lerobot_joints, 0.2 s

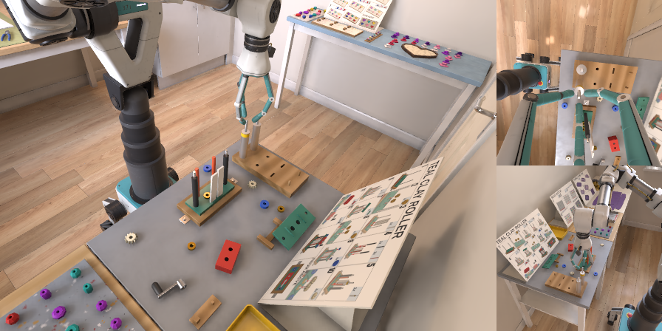R joints 121 12 -103 117 111 -72 123, 430 103 171, 0 0 -100, 92 -40 0, 24, tips 0 -19 199, 16 9 200, -16 9 200. Torso joints 307. Base. Camera 835 -450 637, -41 60 -69, 76 64 10
{"j1.pos": 120.7, "j2.pos": 11.5, "j3.pos": -103.2, "j4.pos": 117.1, "j5.pos": 110.9, "j6.pos": -72.4, "j7.pos": 122.5, "grip.pos": 14, "thumb_x.pos": 0.0, "thumb_y.pos": -18.7, "thumb_z.pos": 199.1, "index_x.pos": 16.0, "index_y.pos": 9.0, "index_z.pos": 199.5, "middle_x.pos": -15.8, "middle_y.pos": 8.9, "middle_z.pos": 199.5, "t1.pos": 306.7, "forward.pos": 0.0, "left.pos": 0.0, "turn_left.pos": 0.0}

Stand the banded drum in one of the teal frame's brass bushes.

{"j1.pos": 119.3, "j2.pos": 11.3, "j3.pos": -105.1, "j4.pos": 118.2, "j5.pos": 108.3, "j6.pos": -70.4, "j7.pos": 123.6, "grip.pos": 14, "thumb_x.pos": 0.0, "thumb_y.pos": -18.4, "thumb_z.pos": 199.2, "index_x.pos": 15.5, "index_y.pos": 8.9, "index_z.pos": 199.4, "middle_x.pos": -15.8, "middle_y.pos": 9.0, "middle_z.pos": 199.5, "t1.pos": 306.8, "forward.pos": 0.1, "left.pos": 0.0, "turn_left.pos": 0.0}
